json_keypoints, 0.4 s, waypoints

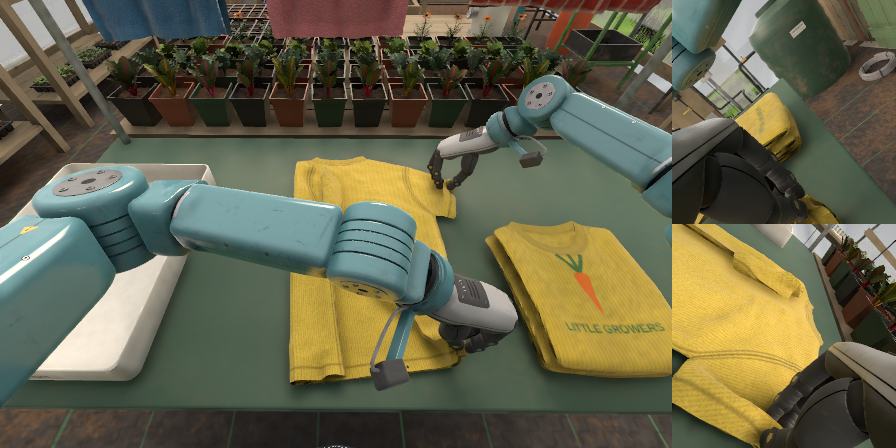R 665 -237 16, 0 0 -100, 42 91 0, 6, tips 15 34 125, 21 54 126, 4 56 125. L 318 -166 57, -5 -16 -99, -5 99 -16, 0, tips 16 -38 125, 21 -52 126, 5 -46 125. Base. Head 0 50. Camera 198 0 436, 64 0 -77, 0 -100 0
{"right": {"points": [665.2, -236.7, 136.2, 659.6, -248.3, 16.1, 670.6, -224.8, 16.2], "thumb": [14.8, 34.3, 124.5], "index": [21.0, 54.3, 125.6], "middle": [3.8, 56.1, 125.3]}, "left": {"points": [323.7, -146.9, 175.5, 317.6, -156.5, 55.6, 318.5, -176.2, 58.8], "thumb": [15.9, -38.3, 125.1], "index": [21.4, -52.0, 125.9], "middle": [4.5, -46.1, 124.9]}, "base": [0.0, 0.0, 0.000], "head": [0.000, 0.874]}

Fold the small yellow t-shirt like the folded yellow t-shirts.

{"right": {"points": [665.9, -233.6, 132.3, 661.4, -242.8, 12.3, 669.8, -224.7, 12.3], "thumb": [14.7, 36.2, 125.0], "index": [21.0, 46.9, 124.9], "middle": [3.7, 47.7, 125.6]}, "left": {"points": [324.2, -147.1, 175.3, 318.0, -156.5, 55.4, 319.0, -176.4, 58.6], "thumb": [19.1, -73.8, 107.4], "index": [18.6, -29.1, 114.2], "middle": [5.5, -36.3, 118.8]}, "base": [0.0, -0.2, 0.000], "head": [0.000, 0.872]}
